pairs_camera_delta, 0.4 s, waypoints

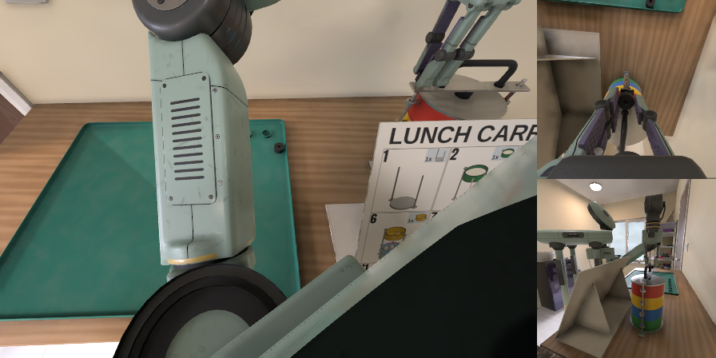R 251 -171 358, 0 58 82, -10 -81 57, 25. Base. Head -33 55. Camera 437, 0 -57 -82

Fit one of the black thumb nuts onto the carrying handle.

position x=+0 y=+3 z=+5 rotation rx=+0.0 ry=-0.1 rz=+0.7 grip=-5 | base forward=+0 left=+0 turn_left=+0.0
